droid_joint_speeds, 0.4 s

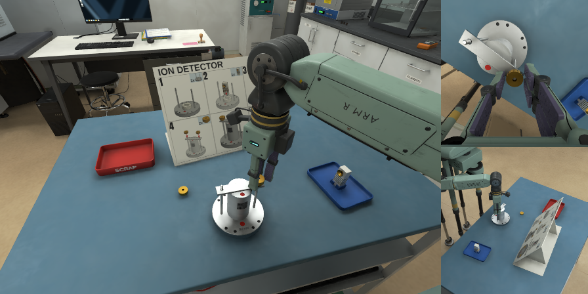R joints 93 111 -65 122 -59 98 -6, 545 -144 135, 0 0 -100, 68 -73 0, 31. Torso joints 531. Base. Head -9 40. Camera 240 -13 490, 76 -11 -64, -15 -99 0

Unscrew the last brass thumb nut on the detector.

[0.00, 0.01, 0.00, 0.00, 0.00, -0.01, 1.99, 0.74, 0.000, 0.000, 0.000, 0.000, 0.00, 0.00]
